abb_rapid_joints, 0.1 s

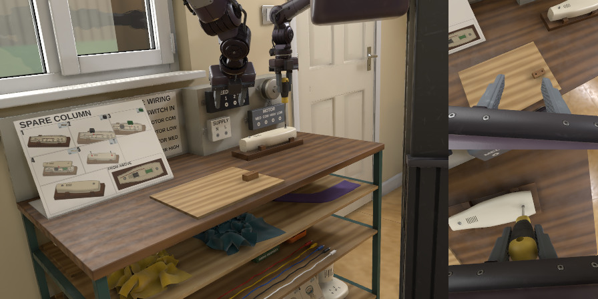R joints 16 86 -34 67 -70 4 113, 345 -653 984, 2 -1 -100, -69 -72 -1, 33. L joints 96 22 -128 122 -16 -32 -72, 379 -80 1027, 34 -57 -75, -86 -50 0, 55. Torso joints 882. Base. Camera 17 939 1182, 34 -90 -26, -94 -33 -8
T_ROB_R: MoveAbsJ [16.1,86.4,-34.5,66.9,-70.4,3.9,112.9], vmax, fine, tool0;
T_ROB_R: g_MoveTo 32.6;
T_ROB_L: MoveAbsJ [96.0,22.2,-127.8,121.9,-15.8,-32.2,-72.4], vmax, fine, tool0;
T_ROB_L: g_MoveTo 54.6;
Set_torso [881.6];
Set_base [0.0,0.0,0.0];

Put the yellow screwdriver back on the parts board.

T_ROB_R: MoveAbsJ [16.0,87.0,-34.5,67.8,-70.6,3.9,113.3], vmax, fine, tool0;
T_ROB_R: g_MoveTo 0.5;
T_ROB_L: MoveAbsJ [96.0,22.3,-127.9,121.9,-15.8,-32.2,-72.5], vmax, fine, tool0;
Set_base [-0.2,-0.2,0.0];
